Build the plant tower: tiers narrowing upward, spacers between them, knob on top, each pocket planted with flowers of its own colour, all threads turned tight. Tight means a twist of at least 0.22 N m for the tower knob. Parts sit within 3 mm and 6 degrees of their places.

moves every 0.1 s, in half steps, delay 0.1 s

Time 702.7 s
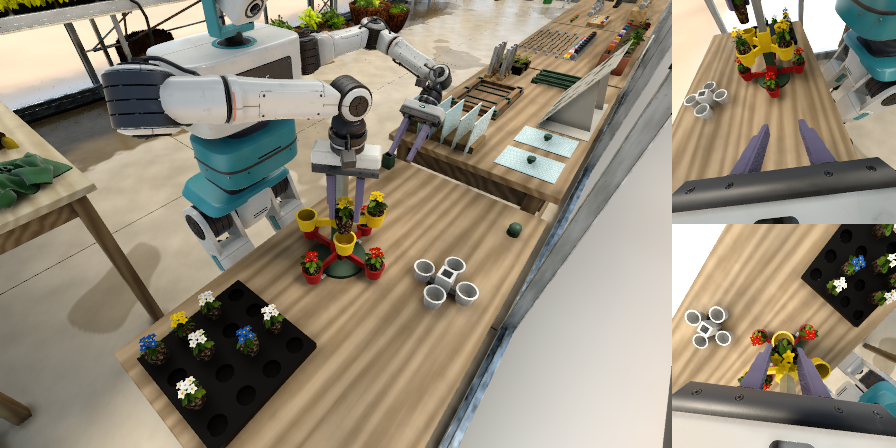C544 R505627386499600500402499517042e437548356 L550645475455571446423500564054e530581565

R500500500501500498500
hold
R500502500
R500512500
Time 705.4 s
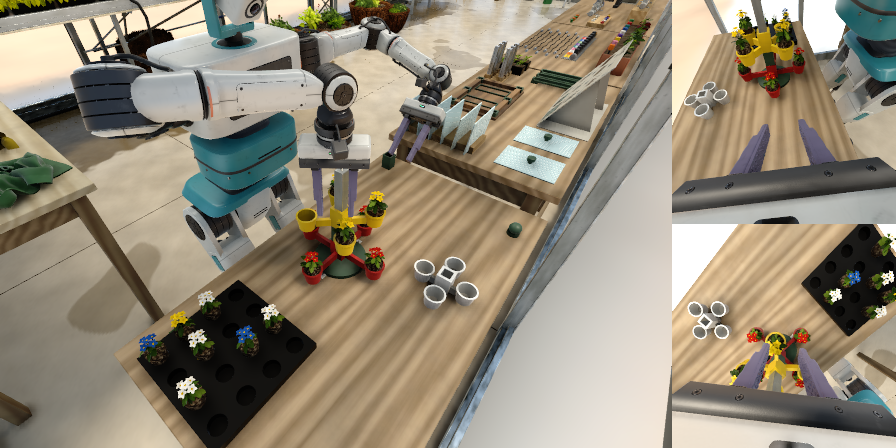C544 R498619382501600500400501500053e428546352 L550645475455571446423500564054e530581565

R418490465500446503500
R415520463499444502500e414526470
R415542463500444500500e411538473
R415552463502444501500e412544479
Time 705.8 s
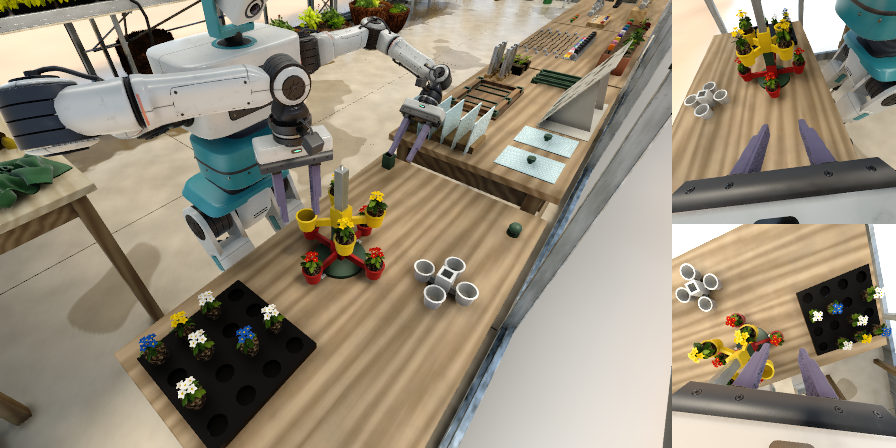C544 R479616374501600500408501460053e409549346 L550645475455571446423500564054e530581565

R415556463500444503500e413550485
R415556463499444502500
R415554463499444502500
R415554463499444502500
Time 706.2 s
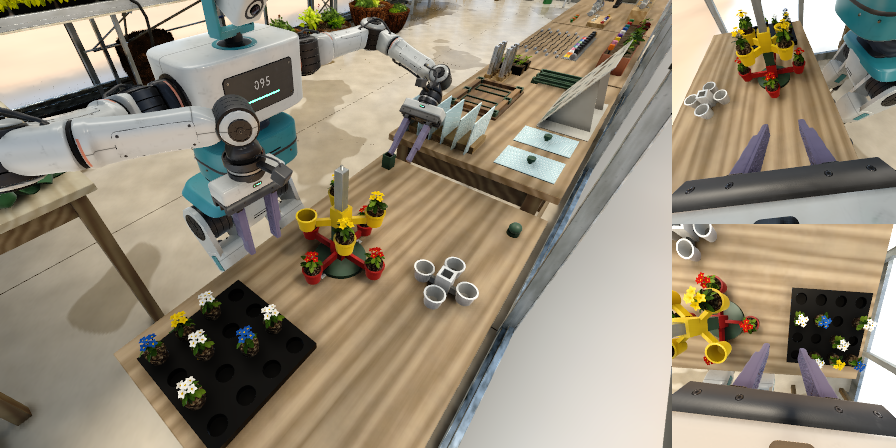C544 R460629366501600500434501425053e388560342 L550645475455571446423500564054e530581565

R415554463499442502500
R415554463499442502500
R417554463499444502500
R417554463499444502500
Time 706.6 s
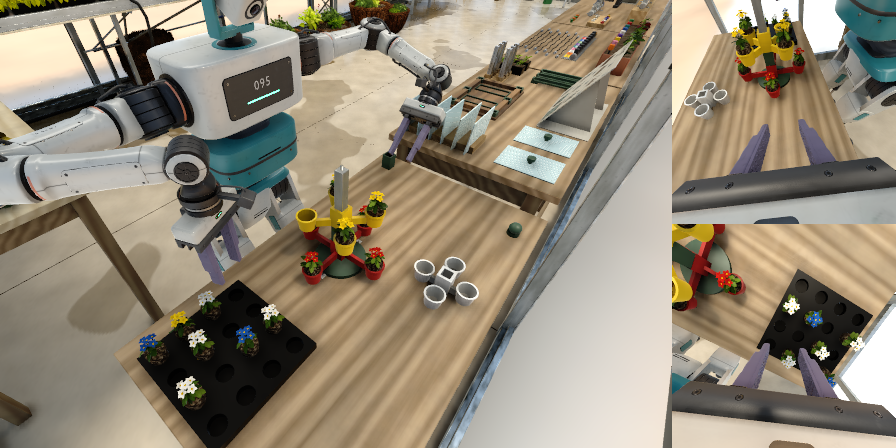C544 R443639359501600500467500406053e366573346 L550645475455571446423500564054e530581565

R415554463500444500500
R416552464500446500500
R425548466499448502500
R446536475499460502500e462526541
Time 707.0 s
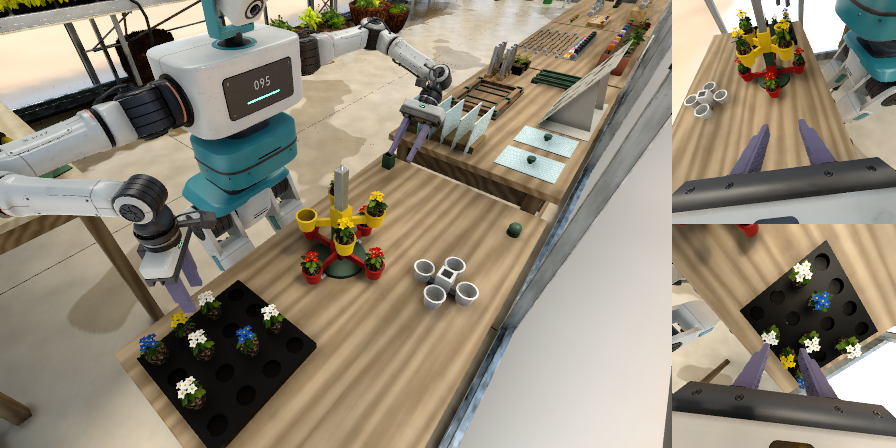C544 R422653350501600501514501401053e347583359 L550645475455571446423500564054e530581565

R466522486499476502500e476518527
R483510492
R494502498499498502500
hold
